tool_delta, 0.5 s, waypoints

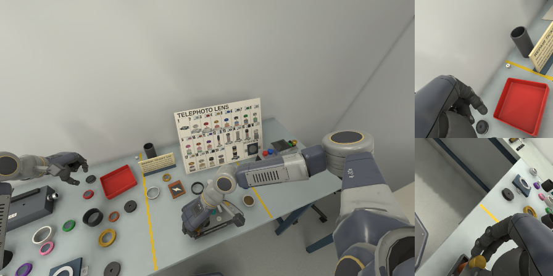R -35 629 186, 0 100 1, -86 0 -51, 11, tips 16 33 124, 27 57 125, 8 59 126, -10 43 56, -22 42 51. L -444 510 320, 0 100 0, -6 0 -100, 21, tips 15 -22 125, 15 -72 126, 6 -44 74, -10 -40 66, -21 -39 60. Base. Camera 702, 0 71 71, 100 0 0

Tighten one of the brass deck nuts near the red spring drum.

R501499500500500541490t504535483i493482492m497482491r500500500l500500500 L500500500500500500501t500500500i500500500m500500500r500500500l500500500 B500500500
